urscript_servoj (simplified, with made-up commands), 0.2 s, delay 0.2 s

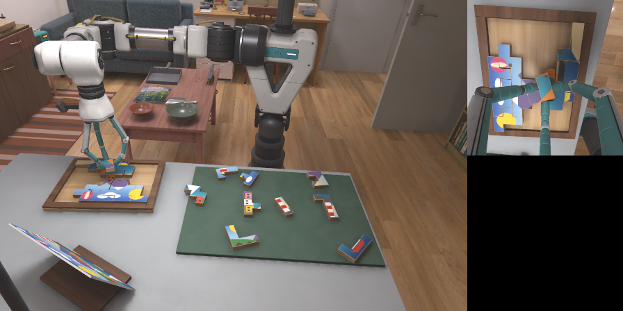R joints 108 79 -95 98 -87 96 34, 476 -430 69, 0 1 -100, -96 26 0, 26, tips 0 -19 199, 17 10 199, -16 9 199. Torso joints 276. Base. Camera 1127 24 615, -81 -13 -58, -18 98 4
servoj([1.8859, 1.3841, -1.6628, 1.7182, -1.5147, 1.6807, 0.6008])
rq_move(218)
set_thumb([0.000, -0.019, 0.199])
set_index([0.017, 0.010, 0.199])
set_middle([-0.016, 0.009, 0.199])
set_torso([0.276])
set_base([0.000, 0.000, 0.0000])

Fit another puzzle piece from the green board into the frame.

servoj([1.8436, 1.4209, -1.6658, 1.6352, -1.5486, 1.6432, 0.7936])
rq_move(239)
set_thumb([0.000, -0.017, 0.198])
set_index([0.015, 0.009, 0.199])
set_middle([-0.014, 0.008, 0.198])
set_base([0.000, 0.000, 0.0001])
